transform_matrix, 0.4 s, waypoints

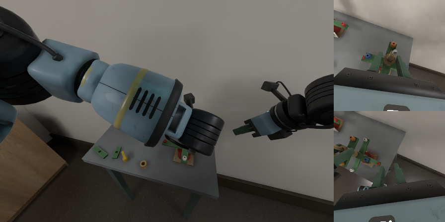R 464 -254 1015, 46 20 -87, 39 -92 0, 26. L 499 -85 986, 70 -10 -71, -14 -99 0, 38. Base. Head 0 38. Camera 209 0 1299, 79 0 -62, 0 -100 0
right matrix: 0.799 0.388 0.459 0.464 0.335 -0.922 0.195 -0.254 0.499 -0.002 -0.867 1.015; gripper: 0.026
left matrix: 0.705 -0.137 0.696 0.499 -0.097 -0.991 -0.096 -0.085 0.702 0.000 -0.712 0.986; gripper: 0.038
base: 0.000 0.000 0.000
head: -0.004 0.668

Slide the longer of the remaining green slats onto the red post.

right matrix: 0.799 0.390 0.457 0.464 0.336 -0.921 0.198 -0.253 0.498 -0.005 -0.867 1.015
left matrix: 0.700 -0.125 0.703 0.476 -0.089 -0.992 -0.088 -0.064 0.708 -0.001 -0.706 1.015; gripper: 0.044
head: 0.001 0.668
